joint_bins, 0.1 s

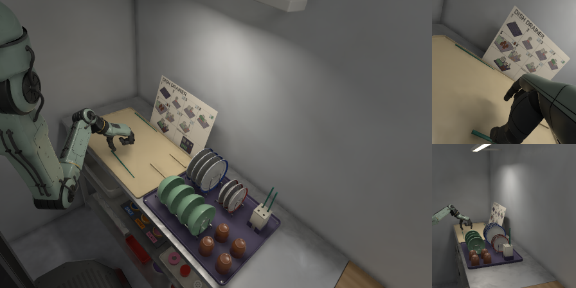R joints -54 2 104 -37 -81 56, 463 318 857, 13 -1 -99, 99 -8 13, 47, tips 20 10 148, 20 101 149, 8 53 89, -14 48 80. Torso joints 704. Base. Camera 60 -622 1729, 59 51 -63, 74 -65 16

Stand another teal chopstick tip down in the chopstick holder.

127 129 129 128 124 128 80 129 132 121 129 126 124 128 128 128 128 128 128 128 128 128 128
